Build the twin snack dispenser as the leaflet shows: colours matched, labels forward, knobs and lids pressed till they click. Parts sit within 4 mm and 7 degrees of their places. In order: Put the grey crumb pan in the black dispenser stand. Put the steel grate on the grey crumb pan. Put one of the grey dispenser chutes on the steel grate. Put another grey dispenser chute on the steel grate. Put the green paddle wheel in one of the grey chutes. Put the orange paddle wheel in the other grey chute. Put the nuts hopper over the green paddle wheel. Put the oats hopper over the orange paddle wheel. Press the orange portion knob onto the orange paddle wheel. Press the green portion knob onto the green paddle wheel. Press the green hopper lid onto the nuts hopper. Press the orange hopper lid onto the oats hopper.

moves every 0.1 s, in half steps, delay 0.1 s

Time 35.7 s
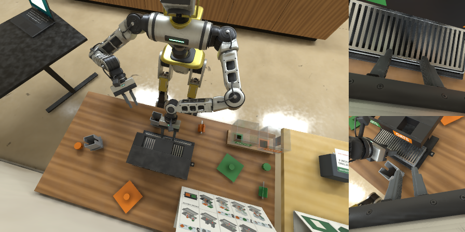C568 R449679338535571439413500450021e390678420 L489723308486583447403500525055e566658335

L509444537
L509448534
L507462524
hold
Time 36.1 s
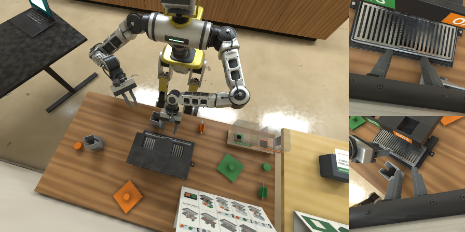C568 R449679338535571439413500450021e390678420 L491712315486583446403500525055e569653335

hold
L500500500
hold
R490502493500510500500 L503500503499504501500
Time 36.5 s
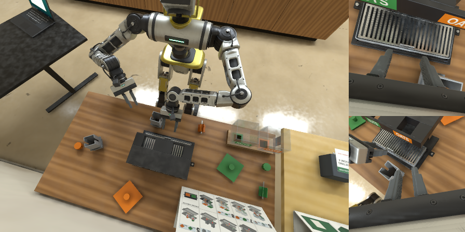C568 R449679338535571439413500450021e390678420 L492710316486583447403500525055e569652334

R473506476500526500500 L510500507494514503500
R456512462503544500509 L517496508489524506500
R441518452503556500500 L523492508483528509500
R432522449503562500521 L527488507479530507500
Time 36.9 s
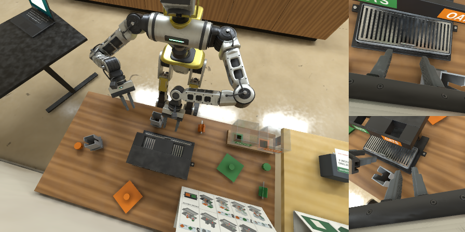C568 R443681334524571434406500466029e391679418 L493709318479581445406499534055e575652335

R429524452503566500500 L527484507480532506500
R429524452503566500521 L527476504483534506500
R429526455501566501500 L530468501486536506500
R431530456501566501511 L533462501490538504500
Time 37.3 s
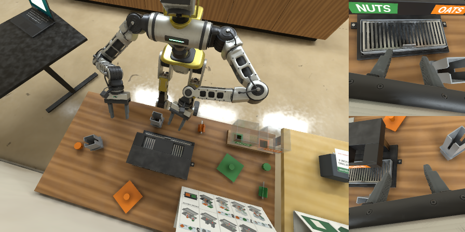C568 R428686323492573432401501513071e395682411 L499706319462571441417501555055e589650340

R429532458500566503500 L537454503497538503500
R429532461500566503500 L538440504503536500500
R431534462497566503500 L541426504506536497500
R432536463497566503500 L540422506506532497500
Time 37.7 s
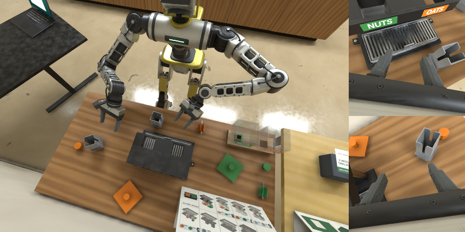C568 R413692314460573444418500558082e403684401 L507696320446568452435502576055e607641350

R433536465497566503500 L534426503504524499500
R441534469497560503500 L524446501503514500500e528472534
R449530475499550501500 L511474500e513486516
R466522483499534501500
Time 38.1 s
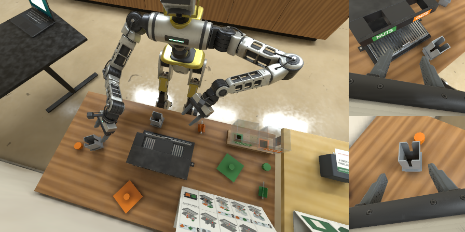C568 R400700307438571467454501589082e412683390 L514681320438570464449500586055e617632360

R484510493500516500500
hold
R500500500500500500500
hold
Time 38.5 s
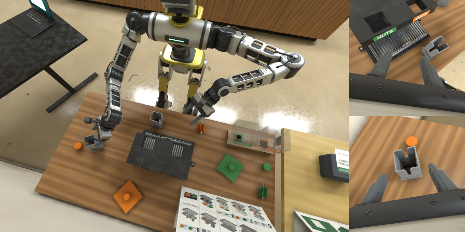C568 R395702305433571477468501595082e416681385 L514680320438570464450500586055e617632360

hold
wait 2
R500500497 L499502501
hold
hold
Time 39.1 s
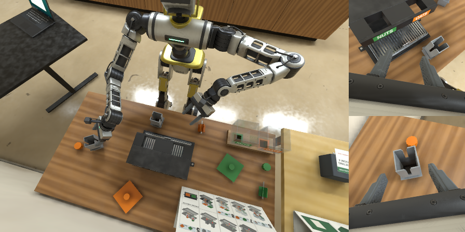C568 R395702305433570477468501595082e416681385 L514680320438570464450500586055e617632360

hold
R486516497
R470532493
R460540492
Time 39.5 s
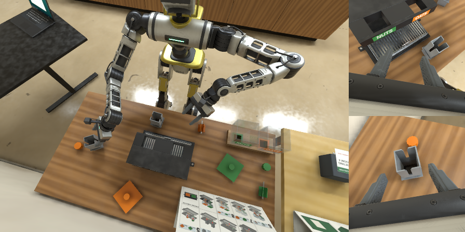C568 R394703304433570477468501595082e416681385 L514680321438570464450500586055e617632360

R463540489
R467536490
R472530489
R477524492
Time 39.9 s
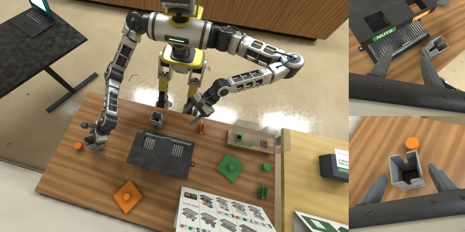C568 R387711302433570477468500595082e416682386 L514680321438570464450500586055e617632360

R483518494
hold
R497502500
hold
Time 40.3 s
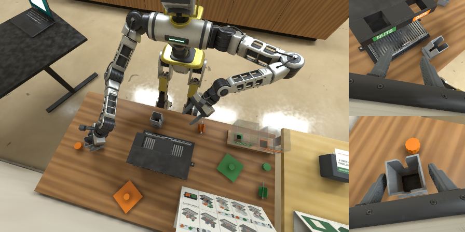C568 R382716301433570477468500595082e417681385 L514680321438570464450500586055e617632360

R500500500500500500462
hold
R500500500
hold
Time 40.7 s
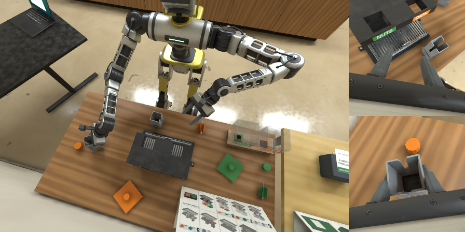C568 R382716301433570477468500595056e417681385 L514680321438570464450500586055e617632360

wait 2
R501476499
R507452499500498500500
R523434497500492500500
R540430494500484500500e484486501
